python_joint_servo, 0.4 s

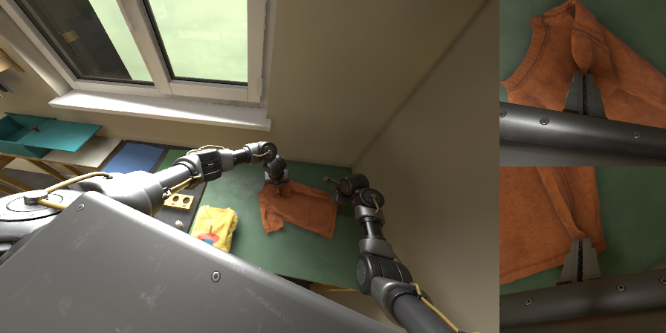R joints 28 4 -8 65 -29 -79 -53, 614 -218 37, 21 -1 -98, 98 -4 21, 3. L joints 51 9 -67 61 -61 -41 138, 579 57 50, 22 -14 -97, 32 -92 21, 3. Torso joints 900. Base. Head 22 53. Camera 119 28 787, 56 23 -80, 38 -93 0
right.servo_j([0.488, 0.063, -0.138, 1.129, -0.501, -1.376, -0.926])
right.gripper.move(0.003)
left.servo_j([0.885, 0.151, -1.173, 1.060, -1.061, -0.714, 2.406])
left.gripper.move(0.003)
torso.move(0.900)
base.move(0.000, 0.000, 0.000)
head.move(0.384, 0.925)

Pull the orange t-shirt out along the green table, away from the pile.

right.servo_j([0.513, 0.066, -0.144, 1.042, -0.507, -1.365, -0.949])
right.gripper.move(0.006)
left.servo_j([0.861, 0.098, -1.154, 0.962, -1.069, -0.733, 2.463])
left.gripper.move(0.001)
head.move(0.382, 0.925)
